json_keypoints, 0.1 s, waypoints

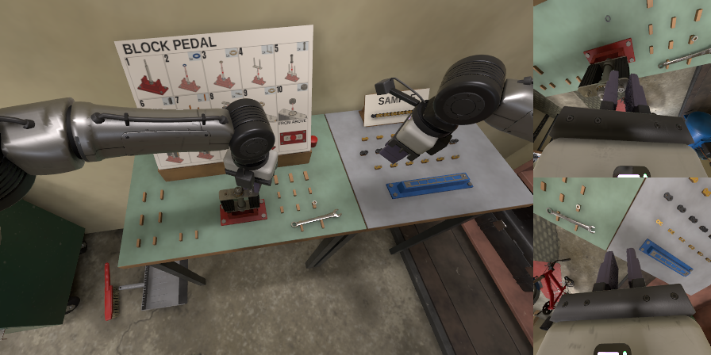R 480 -317 202, 13 12 -98, 66 -75 0, 17. L 483 -17 141, 0 0 -100, -43 -90 0, 15. Base. Head -8 60. Camera 226 -10 604, 49 -7 -87, -14 -99 0
{"right": {"points": [465.0, -330.5, 320.6, 468.1, -302.6, 202.4, 492.9, -330.5, 202.4]}, "left": {"points": [482.4, -16.7, 261.5, 475.3, -32.5, 141.5, 490.3, -0.8, 141.5]}, "base": [0.0, 0.0, 0.000], "head": [-0.144, 1.049]}

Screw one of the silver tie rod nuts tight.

{"right": {"points": [465.0, -330.5, 321.0, 468.3, -302.9, 202.8, 493.0, -330.8, 202.8]}, "left": {"points": [484.1, -12.9, 261.6, 481.8, -30.1, 141.6, 486.9, 4.6, 141.6]}, "base": [0.1, -0.1, 0.001]}
